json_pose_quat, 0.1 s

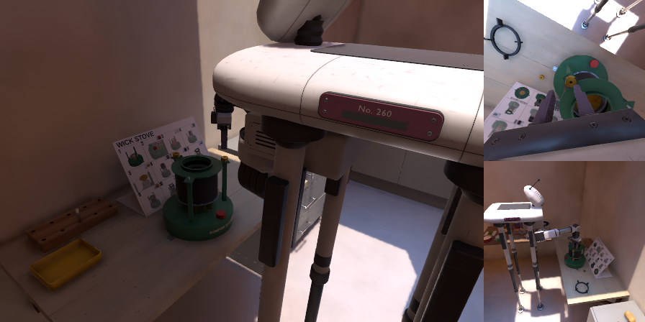R 550 -229 290, 1 -2 -100, -62 79 -2, 36. Base. Camera -98 585 725, 52 -74 -44, -81 -59 3
{"arm": {"position": [0.550, -0.229, 0.290], "rotation": [0.003, -0.326, 0.945, -0.010], "gripper": 0.036}, "base": [0.000, 0.000, 0.000]}

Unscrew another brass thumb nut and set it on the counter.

{"arm": {"position": [0.538, -0.220, 0.280], "rotation": [0.003, -0.312, 0.950, -0.004]}}
